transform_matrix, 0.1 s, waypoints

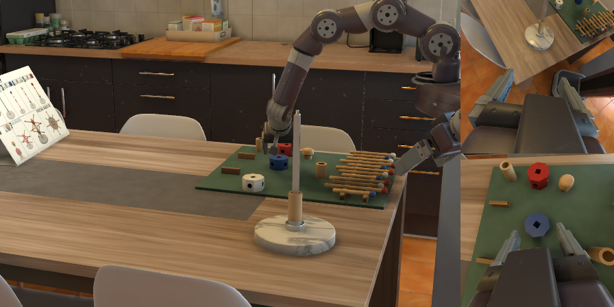R 315 -588 822, -35 -57 -74, -85 53 0, 77. L 515 259 1042, 8 -74 -67, -100 -9 -1, 94. Base. Camera 1432 1230 1445, -44 -85 -29, -89 46 -1
right matrix: -0.388 -0.851 -0.354 0.315 -0.630 0.525 -0.572 -0.588 0.672 0.001 -0.740 0.822; gripper: 0.077
left matrix: 0.058 -0.995 0.075 0.515 -0.668 -0.095 -0.738 0.259 0.742 -0.008 -0.671 1.042; gripper: 0.094
base: 0.000 0.000 0.000

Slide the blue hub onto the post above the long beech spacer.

right matrix: -0.388 -0.851 -0.353 0.302 -0.631 0.525 -0.571 -0.611 0.672 0.001 -0.741 0.784
left matrix: 0.058 -0.995 0.075 0.515 -0.669 -0.095 -0.737 0.259 0.741 -0.008 -0.671 1.042
